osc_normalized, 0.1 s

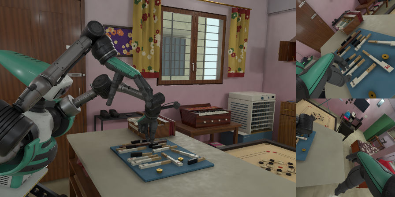R 482 -240 359, 0 0 -100, 100 0 0, 96, tips 15 -12 123, 21 106 124, 4 106 125, -13 107 122, -28 104 102. L 560 98 138, 1 1 -100, 28 -96 0, 18, tips 15 -30 125, 23 -63 126, 6 -63 126, -10 -40 66, -21 -39 59. Base. Camera 529 -940 466, 1 99 -13, 100 -1 2

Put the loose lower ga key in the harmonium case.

[0.000, 0.000, 0.000, 0.000, 0.000, 0.000, -1.00, 0.000, 0.000, 0.000, 0.000, 0.000, 0.000, 0.000, 0.000, 0.000, 0.000, 0.000, 0.000, 0.000, 0.000, 0.000, 0.013, -0.008, -0.108, 0.002, 0.002, 0.079, 0.62, 0.000, 0.000, 0.000, 0.000, 0.000, 0.000, 0.000, 0.000, 0.000, 0.000, 0.000, 0.000, 0.000, 0.000, 0.000, 0.000, 0.000, 0.000]
